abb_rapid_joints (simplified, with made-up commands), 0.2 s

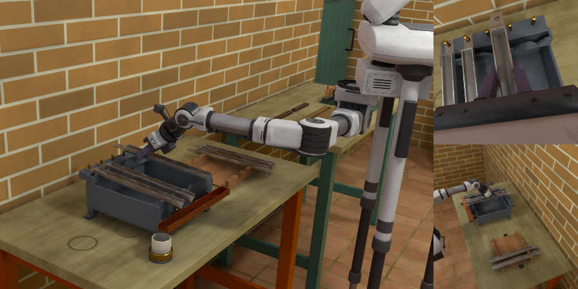R joints -72 94 89 88 78 47 12, 883 197 177, 64 -30 -71, -43 -91 0, 28. Torso joints 624. Base. Camera 492 1777 792, 10 -94 -33, -99 -13 6
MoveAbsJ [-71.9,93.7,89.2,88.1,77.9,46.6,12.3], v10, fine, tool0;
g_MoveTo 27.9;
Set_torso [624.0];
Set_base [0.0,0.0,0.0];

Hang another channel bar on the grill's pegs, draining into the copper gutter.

MoveAbsJ [-71.3,92.9,89.0,85.8,77.1,47.4,14.5], v60, fine, tool0;
g_MoveTo 17.9;
